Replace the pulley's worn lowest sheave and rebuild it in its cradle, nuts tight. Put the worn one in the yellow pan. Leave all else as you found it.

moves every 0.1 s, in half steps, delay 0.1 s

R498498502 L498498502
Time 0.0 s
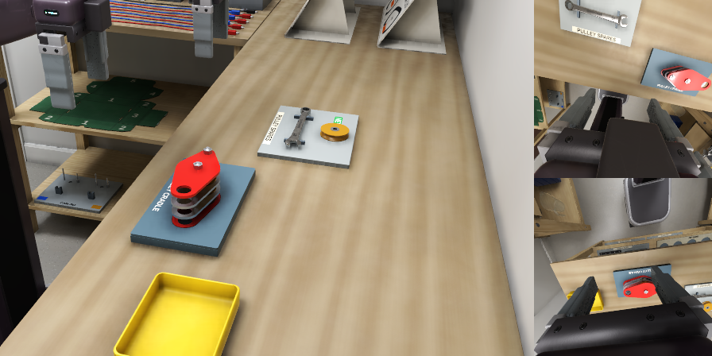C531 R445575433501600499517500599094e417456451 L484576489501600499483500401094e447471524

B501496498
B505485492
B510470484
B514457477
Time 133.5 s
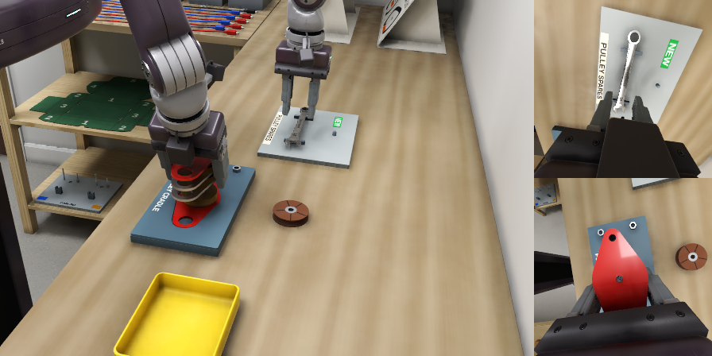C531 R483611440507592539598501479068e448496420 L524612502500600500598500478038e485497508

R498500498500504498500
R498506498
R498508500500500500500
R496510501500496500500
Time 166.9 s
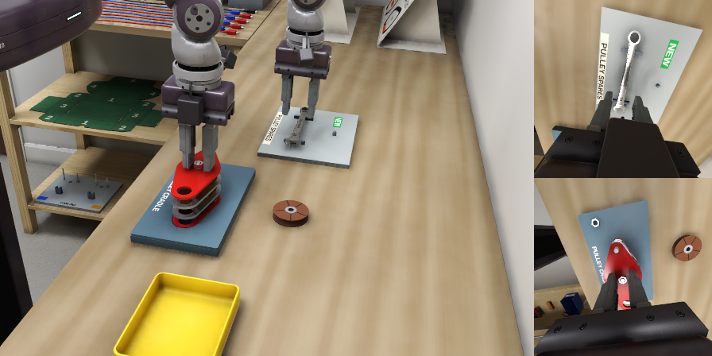C531 R483607442499600500600500490022e446491436 L524612502500600500598500478038e485497507

R496498498502378500500
R498498500502380500500
R498500500502378500500
R498500500502380498500
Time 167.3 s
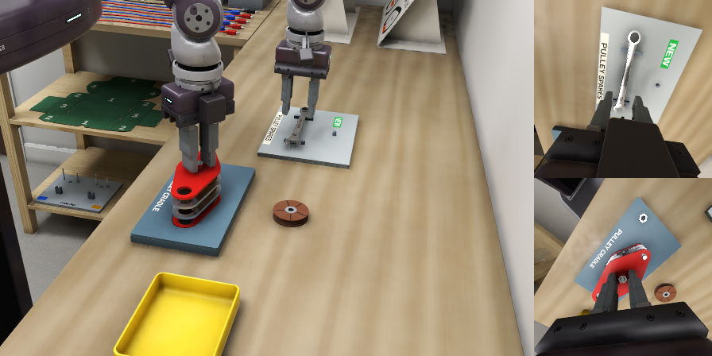C531 R483607441500600500570500572022e445491436 L524612502500600500598500478038e485497507

R498498500500380498500
R498498500500378500500
R496498500500380500500
R498498500502378500500
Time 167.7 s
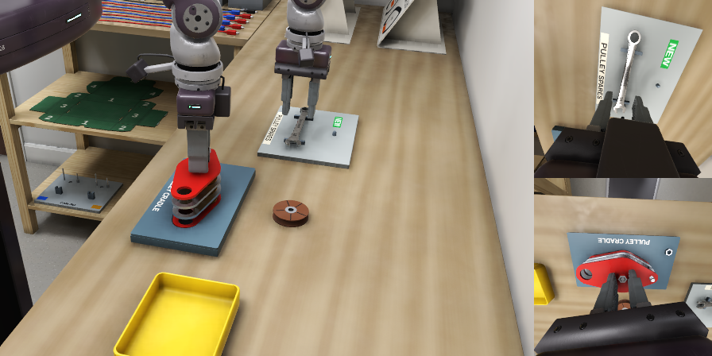C531 R483607442500600500488500599022e445491436 L524612502500600500598500478038e485497507

R498498500502378500500
R498498498502378500500
R496498498500378500500
R496498500500378498500
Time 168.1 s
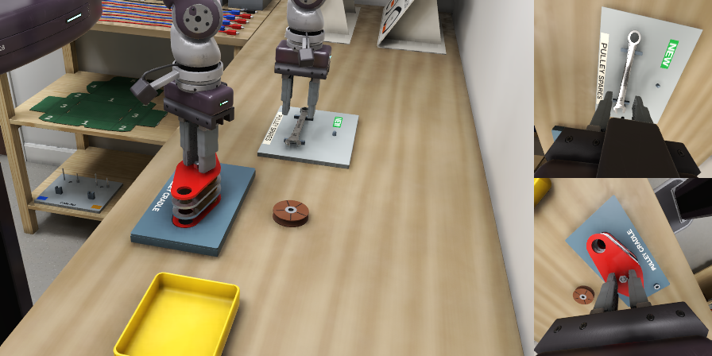C531 R483607442500600500415500553022e445491436 L524612502500600500598500478038e485497507

R498500500502380498500
R498500500502380500500
R498498500500378500500
R498498500500386500500
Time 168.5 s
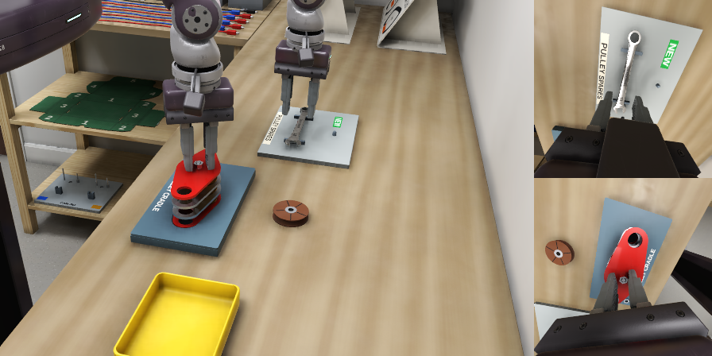C531 R483607442500600501406500466022e446491436 L524612502500600500598500478038e485497507

R498498500500428500500
hold
hold
R496498498
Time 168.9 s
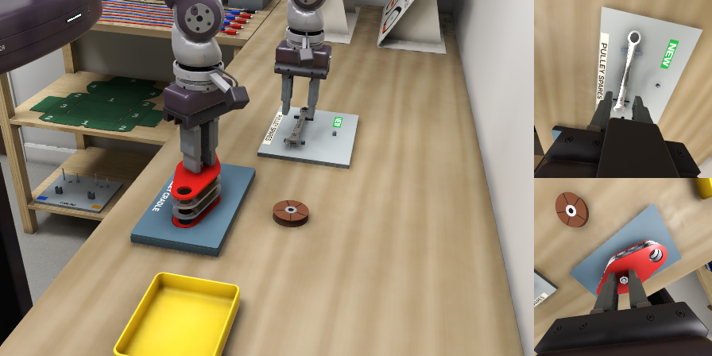C531 R483607442500600500437500422022e446491436 L524612502500600500598500478038e485497507

R496498498502500500478
R498498500500506500500
R498498500500514498500
R498498500500534498500
